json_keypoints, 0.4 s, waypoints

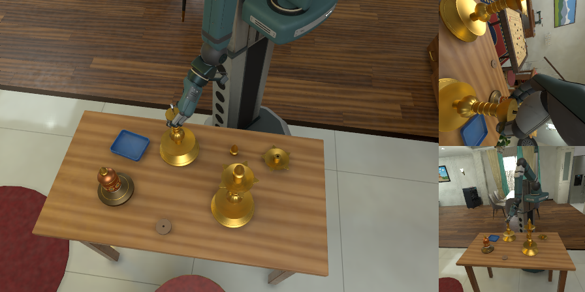R 60 -484 222, -45 -37 -81, 64 -77 0, 43, tips 15 16 124, 21 74 125, 4 75 126. Base. Camera 565 -776 1033, -35 35 -87, 67 74 2
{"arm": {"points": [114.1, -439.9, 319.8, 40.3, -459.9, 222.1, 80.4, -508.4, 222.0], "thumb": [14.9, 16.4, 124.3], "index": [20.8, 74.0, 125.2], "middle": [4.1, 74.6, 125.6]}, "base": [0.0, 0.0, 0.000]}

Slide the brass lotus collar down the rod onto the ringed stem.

{"arm": {"points": [114.0, -440.0, 319.7, 37.1, -456.1, 222.0, 83.4, -512.2, 221.9], "thumb": [14.6, 10.0, 124.2], "index": [20.3, 79.7, 125.1], "middle": [4.0, 80.6, 125.6]}, "base": [-0.1, 0.0, 0.000]}
